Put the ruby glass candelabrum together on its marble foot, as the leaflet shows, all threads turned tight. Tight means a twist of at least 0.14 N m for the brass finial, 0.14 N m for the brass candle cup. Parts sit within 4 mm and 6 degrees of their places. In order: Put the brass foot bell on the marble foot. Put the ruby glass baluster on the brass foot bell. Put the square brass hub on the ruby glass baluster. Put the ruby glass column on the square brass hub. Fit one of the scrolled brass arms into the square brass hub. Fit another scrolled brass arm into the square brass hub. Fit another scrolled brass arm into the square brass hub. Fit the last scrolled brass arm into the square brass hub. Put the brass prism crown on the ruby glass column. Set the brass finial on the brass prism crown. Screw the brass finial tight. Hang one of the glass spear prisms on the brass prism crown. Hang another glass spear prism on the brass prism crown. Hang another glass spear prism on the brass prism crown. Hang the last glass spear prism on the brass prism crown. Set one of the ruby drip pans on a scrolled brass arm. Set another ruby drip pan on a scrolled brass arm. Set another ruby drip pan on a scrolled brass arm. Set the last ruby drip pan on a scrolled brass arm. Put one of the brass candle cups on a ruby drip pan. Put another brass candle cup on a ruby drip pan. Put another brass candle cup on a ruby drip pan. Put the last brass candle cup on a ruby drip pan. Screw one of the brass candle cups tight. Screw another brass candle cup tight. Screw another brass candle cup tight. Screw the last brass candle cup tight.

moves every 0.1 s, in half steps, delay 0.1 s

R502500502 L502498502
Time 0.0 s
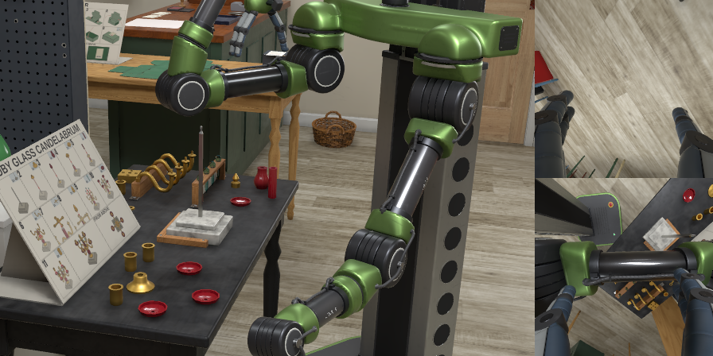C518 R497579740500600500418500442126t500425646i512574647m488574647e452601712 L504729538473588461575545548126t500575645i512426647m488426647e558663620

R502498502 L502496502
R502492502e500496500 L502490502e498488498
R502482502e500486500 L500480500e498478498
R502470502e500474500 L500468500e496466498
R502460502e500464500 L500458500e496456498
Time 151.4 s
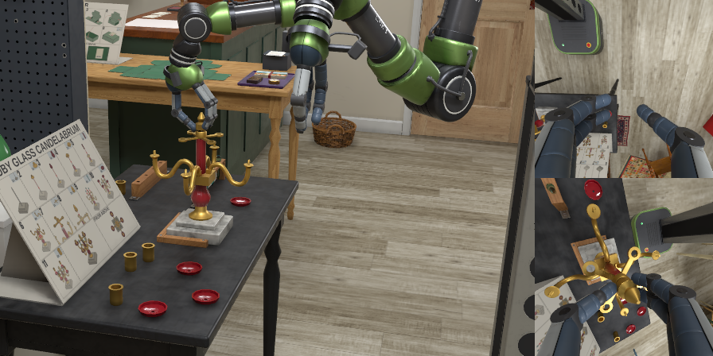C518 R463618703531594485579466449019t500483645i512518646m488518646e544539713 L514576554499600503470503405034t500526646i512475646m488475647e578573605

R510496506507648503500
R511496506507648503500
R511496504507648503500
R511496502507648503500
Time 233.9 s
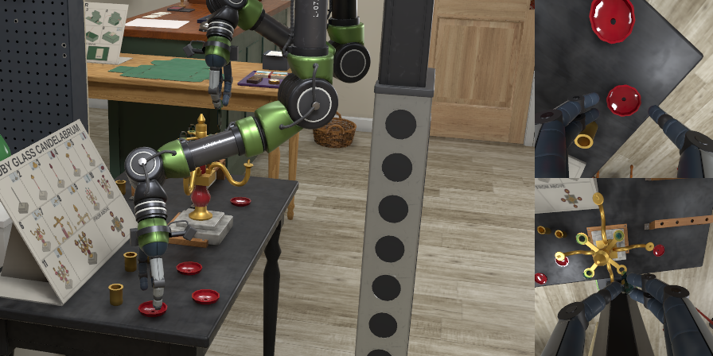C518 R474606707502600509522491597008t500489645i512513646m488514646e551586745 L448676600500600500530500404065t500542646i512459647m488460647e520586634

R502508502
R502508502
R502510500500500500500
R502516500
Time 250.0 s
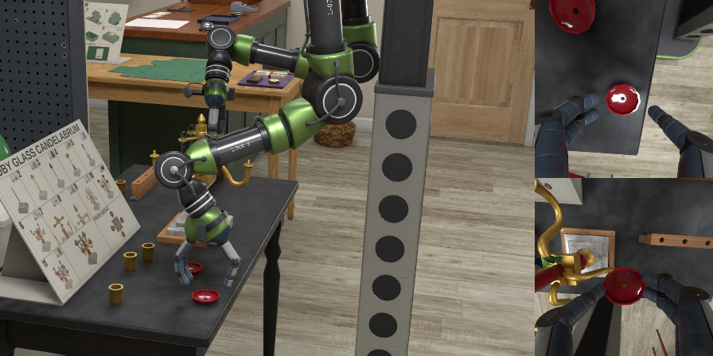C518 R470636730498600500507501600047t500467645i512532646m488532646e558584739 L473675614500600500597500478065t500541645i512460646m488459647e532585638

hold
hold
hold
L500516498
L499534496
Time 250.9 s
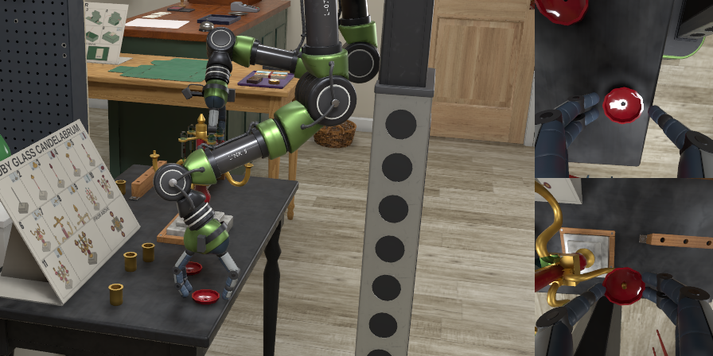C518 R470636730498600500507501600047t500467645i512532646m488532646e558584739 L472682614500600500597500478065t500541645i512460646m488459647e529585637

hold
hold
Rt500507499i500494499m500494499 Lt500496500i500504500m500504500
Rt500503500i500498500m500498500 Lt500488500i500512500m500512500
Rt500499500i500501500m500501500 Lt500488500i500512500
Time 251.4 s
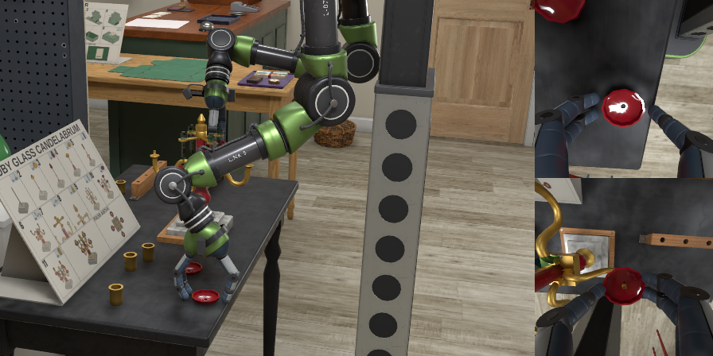C518 R470636730498600500507501600048t500467645i512532646m488532646e558584739 L473683614500600500597500478062t500540645i512461646m488461647e529585637

Rt500498500i500502500m500502500 Lt500498500i500502500m500502500
Rt500497500i500503500m500503500 Lt500495499i500503499m500503499
Rt500496500i500504500m500504500 Lt500491498i500506499m500505499
Rt500493500i500507500m500507500 Lt500490498i500507499m500507499
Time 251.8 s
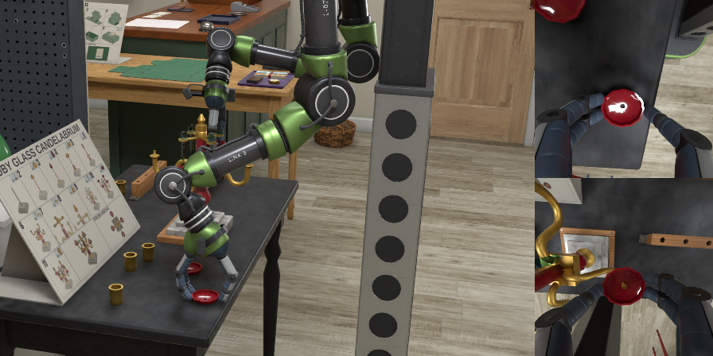C518 R470636730498600500507501600053t500464646i512534647m488534647e558584739 L473683614500600500597500478049t500533645i512467646m488467647e529585637

Lt500490498i500509499m500508499
Lm500509498
Rt500499500
L500496500
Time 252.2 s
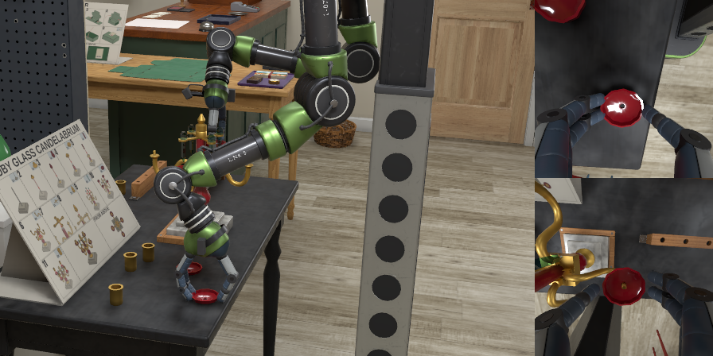C518 R470636730498600500507501600065t500458646i512540647m488540647e558584739 L473683614500600500597500478047t500532645i512467647m488468646e529585637

L500478502500498500500
R500498500 L500458508498496502500
L495448540496488509500
R502496500 L492448574493478516500
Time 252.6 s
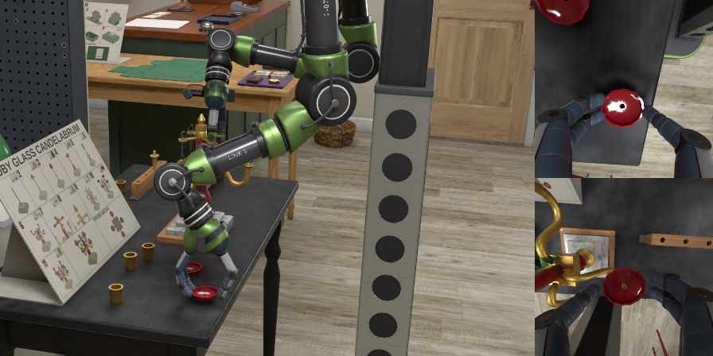C518 R470636730498600500507501600065t500458646i512540646m488540647e558584739 L472679614499600499598500479047t500532645i512468647m488468646e532585637

L500448602495470522500
L515444615499466525500
L532436618503466522500
R502496500 L542430616506466517500
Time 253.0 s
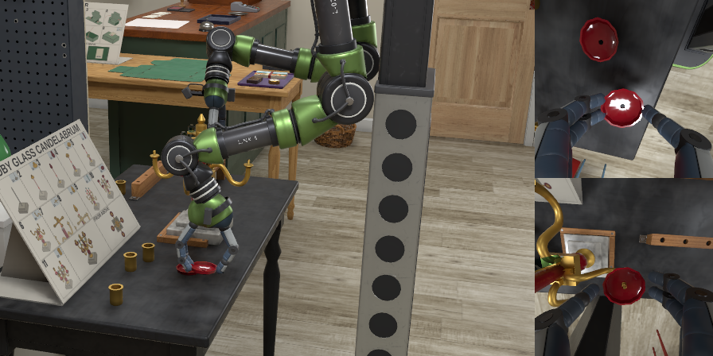C518 R470636730498600500507501600065t500458646i512540646m488540647e558584739 L472670630488599494599512495047t500532645i512468647m488468646e544582632

R502482500 L545426611508466510500
R500466502500502500500 L549424608510466506500
R505450513503506495500 L548422606510468500500
R511446530506514490500 L548422604509468496500
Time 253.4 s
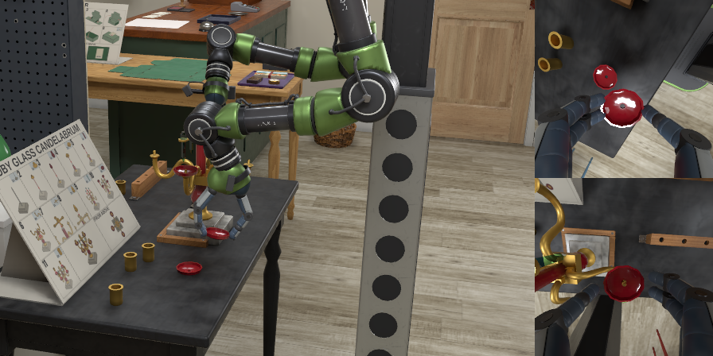C518 R470632730498600500507501600065t500458646i512540646m488540647e558585739 L479658649482598494597518514047t500532645i512468647m488468646e550579619

R522454561515522486500 L548420604510470492500
R532470589521530483500 L548420606510470490500
R540490608526532480500 L549420608510470488500
R544502615528534479500 L547424608509470486500
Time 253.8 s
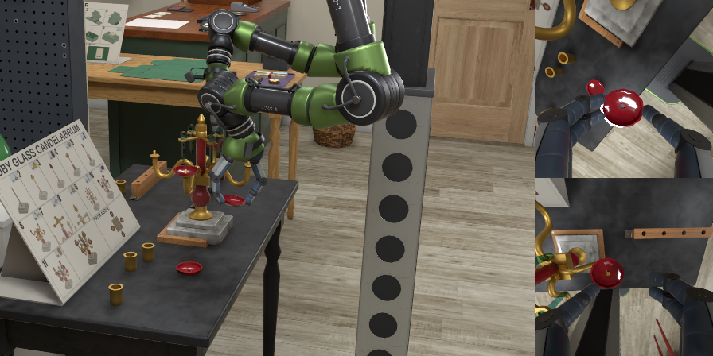C518 R474625741506600507519492598065t500458646i512540646m488540647e557585737 L487645666487599496594514531047t500532645i512468647m488468646e544579609

R545512619529532481500 L542428605509472486500
R545516619531532485500 L537436600510474488500
R547520619532532487500 L527450586508478490500
R548522616532532489500 L521464565507484492500
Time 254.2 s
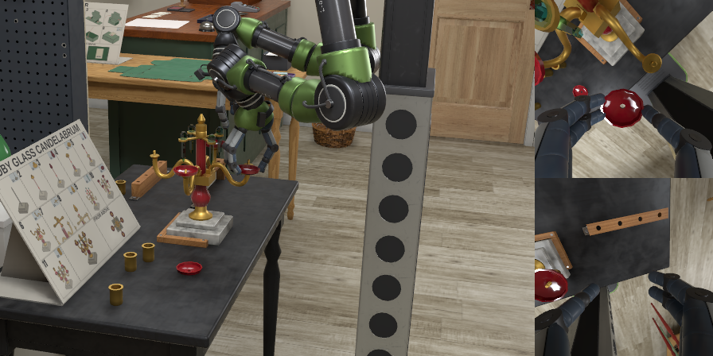C518 R481627760519596520535474590065t500458646i512540646m488540647e557585734 L494633683494600498588506546047t500532645i512468647m488468646e535581609

R547522610531530491500 L513480540505490495500
R543520601531526493500 L506490519
R537516582526522496500
R528514559520516498500
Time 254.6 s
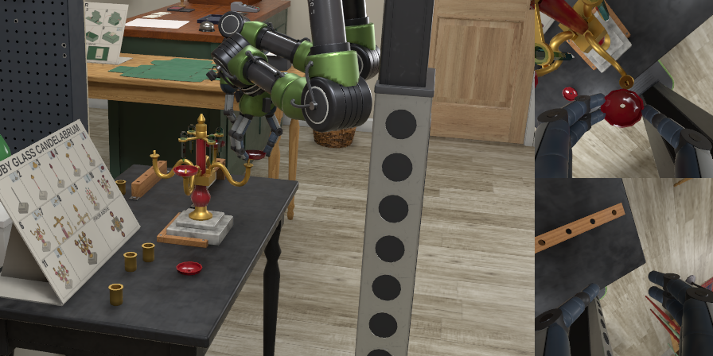C518 R489631779528591532548458577065t500458646i512540646m488540647e556584731 L496630689497600500586503551047t500532645i512468647m488468646e532582610

R518508535
R508504517508504500500 Li500509498m500507499
hold
R502500500502500500500
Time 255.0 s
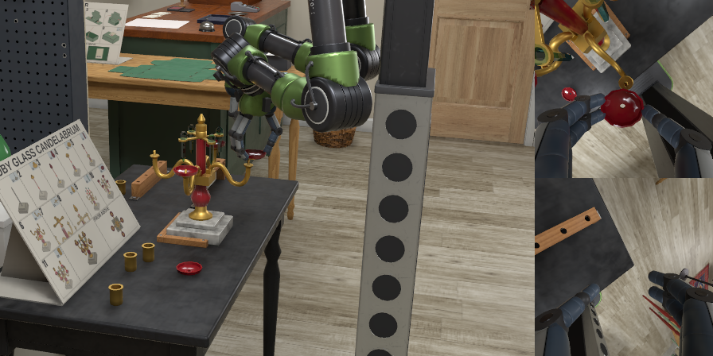C518 R492632785530588536552453571065t500458646i512540646m488540647e556584730 L496630689497600501586502551047t500532645i512468646m488468646e532582610

hold
hold
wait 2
R498500498 L500500498
hold
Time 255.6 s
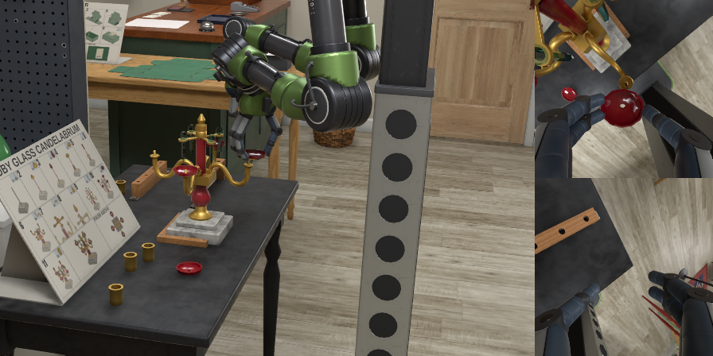C518 R492632785530588537552452571065t500458646i512540646m488540647e556584730 L495630689497600501586502551047t500532645i512468646m488468646e532582610

hold
hold
hold
L497504513500500502500
R502498500 L491508525501500504500
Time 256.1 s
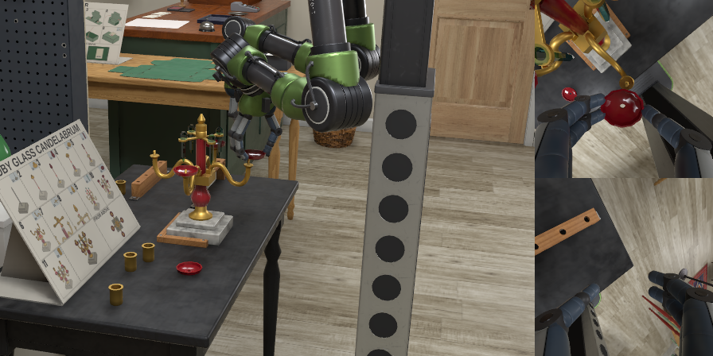C518 R491632785530588537552452571065t500458646i512540646m488540647e556584731 L495630690497600501586503551047t500532645i512468646m488468646e532582610

L487510536
L485510534501500504500
L491506525
L495502513502500502500
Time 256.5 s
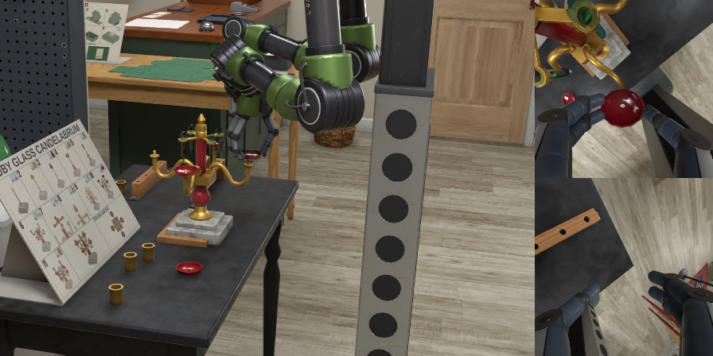C518 R491632785530588537552452571065t500458646i512540646m488540647e556584731 L493632695495600501586504551047t500532645i512468646m488468646e528583614

hold
hold
hold
L502502498
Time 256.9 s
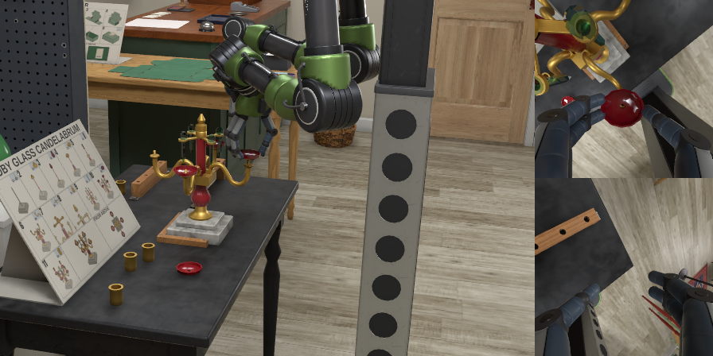C518 R491632785530588537552452571065t500458646i512540647m488540647e556584731 L493632696494600502586504551047t500532645i512468646m488468646e528584614

L502504498
L502508498
L502508498
L502510498
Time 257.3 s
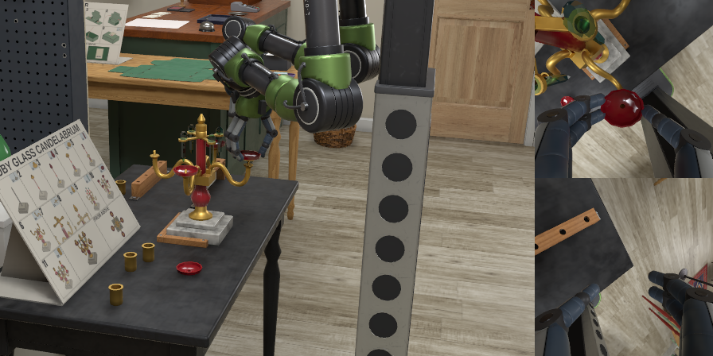C518 R491632785530588537552452571065t500458646i512540646m488540647e556584731 L493633695494600502586504552047t500532645i512468646m488468646e529583614

L502512498
L502514500
L500516500
hold
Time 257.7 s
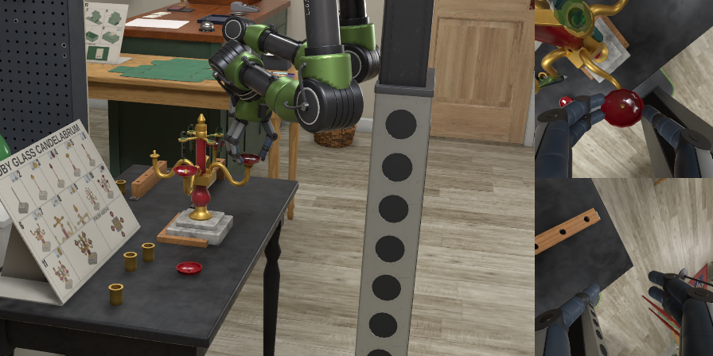C518 R491632785530588537552452571065t500458646i512540646m488540647e556584731 L493635695495600502586504551047t500532645i512468646m488468646e529583614

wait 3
Lt500495499i500505499m500504499
L502498500t500499500i500501500m500501500
Lt500502500i500498500m500498500
Lt500503500i500497500m500497500
L502498500t500504500i500496500m500496500
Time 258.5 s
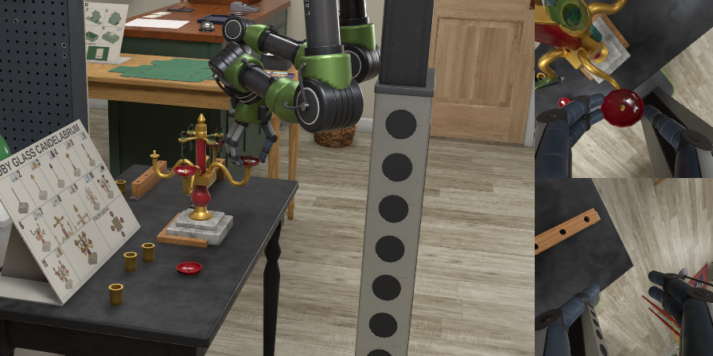C518 R491632785530588537552452571065t500458646i512540646m488540647e556584731 L493636695494600502586504552051t500534645i512466646m488466646e529583614

Lt500507500i500493500m500493500
L502498498i500495500
L502494498i500496500
L502478498
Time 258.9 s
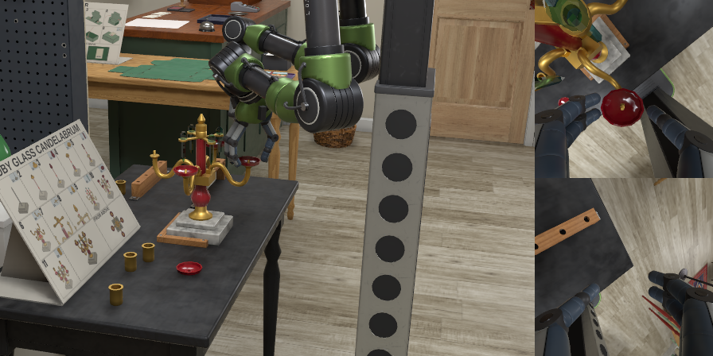C518 R491632785530588537552452571065t500458646i512540647m488540647e556584731 L493636695494600502586504551063t500541645i512460646m488460646e529583614

L499462496
L491450477506494501500
L477454452513488501500
L461478418517482502500
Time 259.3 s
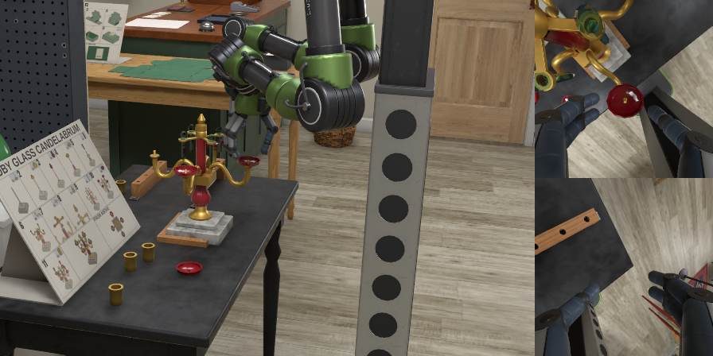C518 R491632785530588537552453571065t500458646i512540646m488540647e556584731 L491629693494600505584502554064t500541645i512460646m488460646e532583612

L450510394517480502500
L444540385515480503500
L440562388511480504500
L440576395507482505500
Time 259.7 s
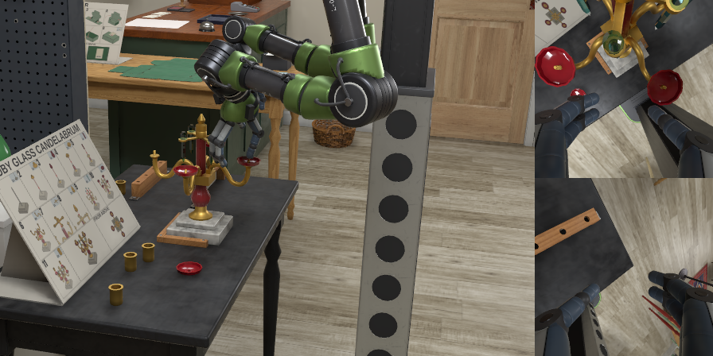C518 R492632784530588537552452571065t500458646i512540646m488540647e556584731 L482633675492599514578497563064t500541645i512460646m488460646e548579616

L439586401502482502500
L438592405500484500500
L437598410495486497500
L438604415490488494500
